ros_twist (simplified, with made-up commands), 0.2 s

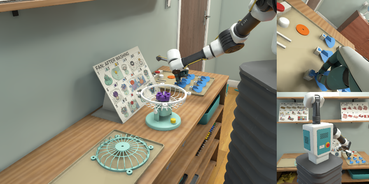R 154 -737 48, -5 -6 -100, -64 -76 8, 0, tips 15 41 124, 16 54 125, 6 44 68, -10 40 60, -21 39 54. Base. Camera 602 651 627, -13 -90 -41, -99 15 -2

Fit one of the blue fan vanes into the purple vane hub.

twist: {linear: {x: -0.001, y: 0.002, z: 0.007}, angular: {x: 0.00, y: 0.00, z: 0.00}}
gripper: {position: 0.000}
thumb: {thumb_x: 0.000, thumb_y: 0.000, thumb_z: 0.000}
index: {index_x: 0.000, index_y: 0.000, index_z: 0.000}
middle: {middle_x: 0.000, middle_y: 0.001, middle_z: -0.012}
ring: {ring_x: 0.000, ring_y: 0.002, ring_z: -0.007}
little: {little_x: 0.000, little_y: 0.003, little_z: -0.005}
cmd_vel: {linear: {x: 0.000, y: 0.000}, angular: {z: 0.00}}
